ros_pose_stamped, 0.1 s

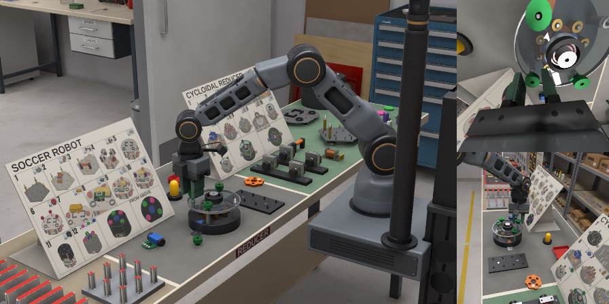R 487 280 93, -1 -1 -100, -98 20 1, 30. Base. Camera -544 1677 899, 51 -78 -37, -84 -54 -2
pose: {position: {x: 0.4866, y: 0.2797, z: 0.0934}, orientation: {x: 0.634, y: -0.774, z: -0.001, w: 0.006}}
gripper: {position: 0.0305}
base: {forward: 0.0000, left: 0.0000, turn_left: 0.000}

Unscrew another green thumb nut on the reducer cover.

pose: {position: {x: 0.4867, y: 0.2795, z: 0.0934}, orientation: {x: 0.592, y: -0.806, z: -0.001, w: 0.006}}
gripper: {position: 0.0185}
